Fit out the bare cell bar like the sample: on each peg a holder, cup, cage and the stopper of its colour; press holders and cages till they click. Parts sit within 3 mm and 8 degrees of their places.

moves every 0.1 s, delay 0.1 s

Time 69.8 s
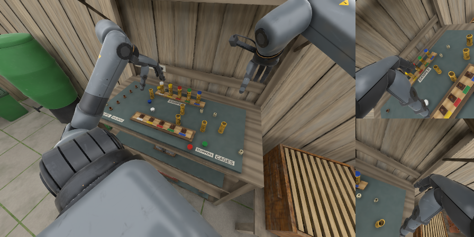C549 R568565352500600501567500575096t517487622i529606624m506607625r482607621e593536255 L471575370500600500433500426096t517513622i529394623m506393625r482393621e411591308 E542549

hold
R500497500 L500497500
R500490500e500491500 L500490500e500491501
R500482499e500482500 L500482500e500482500
R500477499e500477500 L500477499e500478500
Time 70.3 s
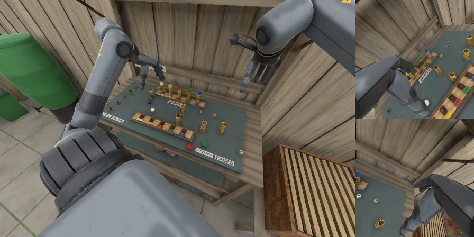C549 R568564352500600501567500575096t517487622i529606624m506607625r482607621e593536255 L471575370500600499433499426096t517513622i529394623m506393625r482393621e411591308 E542549

R500478499e500478500 L500478499e500479500
R500482500e500481500 L500482499e500481498
R500490500e501489500 L500490500e500488497
hold
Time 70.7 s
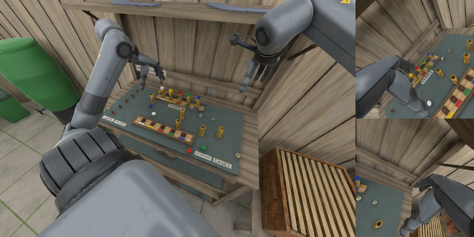C549 R568564352500600501567500575096t517487622i529606624m506607625r482607621e593536255 L471575370500600500433500426096t517513622i529394623m506393625r482393621e411591309 E542549

hold
hold
hold
hold
B500500502
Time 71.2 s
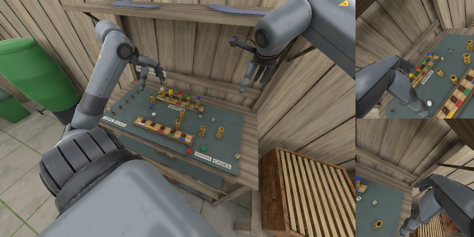C549 R568565352500600501567500575096t517487622i529606624m506607625r482607621e593536255 L471576370500600499433500426096t517513622i529394623m506393625r482393621e411591308 E542549

B500500506
B500500513
B500500521
B500500527
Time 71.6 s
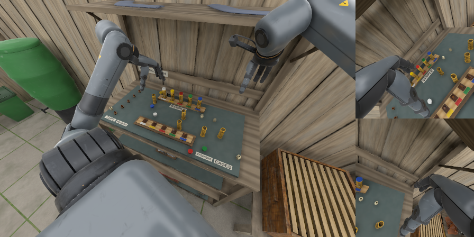C549 R568565352500600501567500575096t517487622i529606623m506607625r482607621e593536255 L471576370500600499433499426096t517513622i529394623m506393625r482393621e412591309 E542549

R498500501 L498500500 B500500532
B500500537
B500500542
B500500547
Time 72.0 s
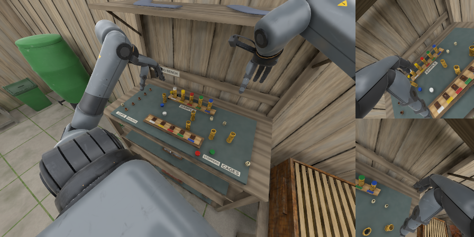C549 R568565352500600501567500575096t517487622i529606624m506607625r482607621e593536254 L471576370500600499433499426096t517513622i529394623m506393625r482393621e413591309 E542549

B500500552
B500500557
B500500562
L499500500 B500500566
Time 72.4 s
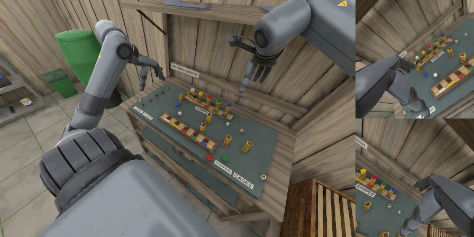C549 R568565352500600501567500575096t517487622i529606624m506607625r482607621e593536253 L471576370500600499433499426096t517513622i529394623m506393625r482393621e413591310 E542549

R499499500 B500500570
L499500499 B500500574
R499500499 B500500577
R499500499 L499499499 B500500580
